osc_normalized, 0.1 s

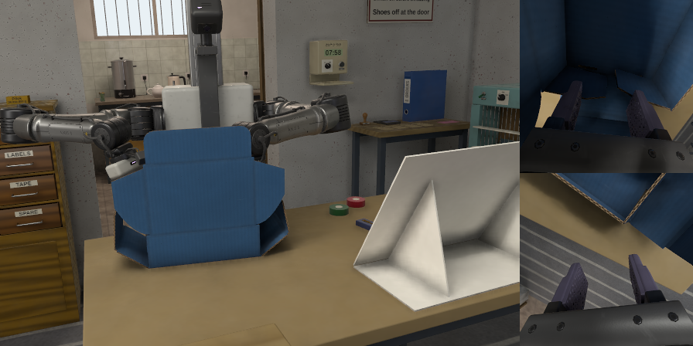R 471 -200 103, 9 35 -93, 69 -70 -19, 56. L 610 61 85, 2 0 -100, -100 -2 -2, 60. Base. Camera 1623 -72 431, -96 15 -24, 16 99 -3

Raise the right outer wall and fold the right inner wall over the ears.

[0.012, -0.167, -0.010, 0.102, 0.110, -0.117, -0.18, 0.000, 0.000, 0.000, 0.000, 0.000, 0.000, -0.29, 0.000, 0.000, 0.000]
